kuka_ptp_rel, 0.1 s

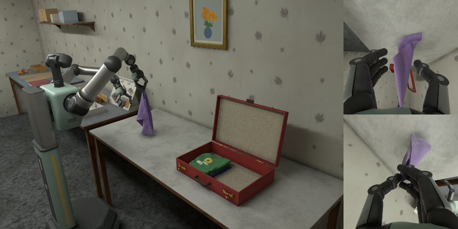R joints 146 33 -120 100 -75 26 6, 586 -198 399, 38 1 -92, -78 54 -32, 1, tips 0 -6 144, 23 2 145, 0 13 148, -23 2 145. L joints 111 41 -110 99 -43 32 -19, 571 55 217, 0 -63 -78, 100 -1 1, 59, tips 0 39 145, 23 -37 147, 0 -38 147, -23 -37 147. Torso joints 686. Base. Camera -512 -1877 949, 58 73 -36, 76 -64 -6

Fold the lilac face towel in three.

R: PTP_REL {A1 -0.60, A2 1.70, A3 -0.28, A4 0.34, A5 -0.36, A6 -0.65, A7 2.19}
R: GRIP(0.2)
L: PTP_REL {A1 0.70, A2 -1.42, A3 -0.08, A4 -0.47, A5 -0.98, A6 0.17, A7 0.00}
L: GRIP(59.4)
